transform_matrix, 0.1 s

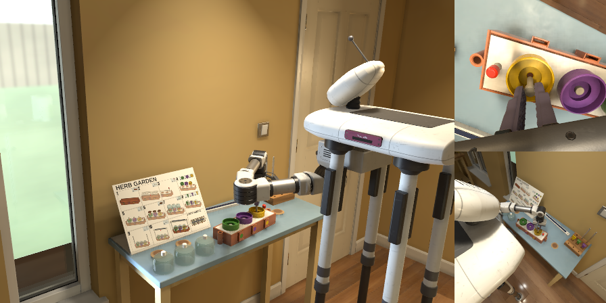R 608 46 123, 0 0 -100, -61 79 0, 14. Base. Camera -710 1349 900, 74 -62 -28, -64 -77 3
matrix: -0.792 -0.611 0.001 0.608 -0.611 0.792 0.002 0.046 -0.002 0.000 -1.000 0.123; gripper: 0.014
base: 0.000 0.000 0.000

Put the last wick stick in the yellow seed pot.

matrix: -0.792 -0.611 0.005 0.608 -0.611 0.792 0.006 0.046 -0.008 0.002 -1.000 0.104; gripper: 0.000
